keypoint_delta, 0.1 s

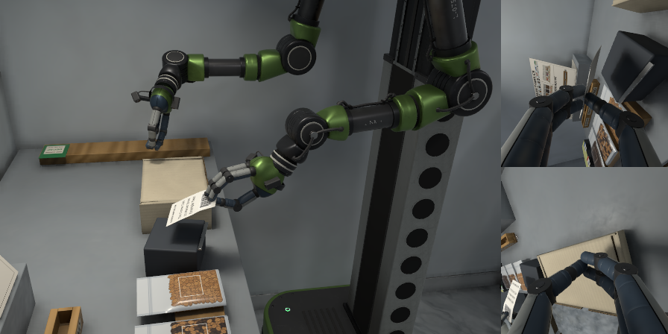R -243 517 1162, -17 87 -47, 5 48 87, 0, tips 0 -5 144, 12 4 146, -12 4 146. L -60 494 851, -90 27 -33, 25 96 9, 0, tips 0 7 144, 12 -6 146, -12 -7 146. Base. Camera 1463, 1 45 89, 100 -3 0

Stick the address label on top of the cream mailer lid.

R500500500500498496501502504t500501500i500500499m500499500 L500498500499499500499499500t500495498i500506497m500505498 B500500500
